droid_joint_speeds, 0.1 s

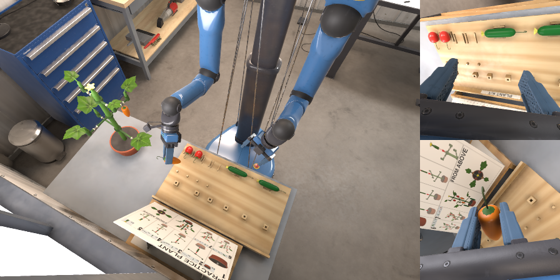R joints 7 -2 118 11 -75 -137, 548 -233 279, 65 10 -75, -54 -63 -55, 31. L joints -10 -5 125 19 -112 -4, 391 90 262, 7 -33 -94, 40 87 -27, 94. Torso joints 825. Base. Camera 859 90 1158, -45 -19 -87, -36 93 -2

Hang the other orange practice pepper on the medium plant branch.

[-0.07, 0.12, -0.13, -0.75, -0.01, 0.38, 1.00, 0.14, -0.57, 0.42, -0.51, 0.06, 0.20, 0.00, 0.000, 0.000, 0.000, 0.00]
